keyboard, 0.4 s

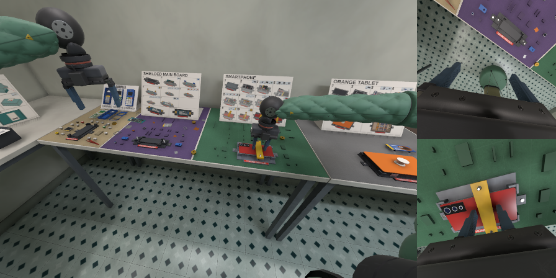R 247 448 508, 0 100 0, 98 0 -18, 43. L -386 207 465, 0 100 0, 98 0 17, 110. Base. Camera 485, 0 62 79, 100 0 0

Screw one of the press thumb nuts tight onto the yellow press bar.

R> d20 r20 w14 q2
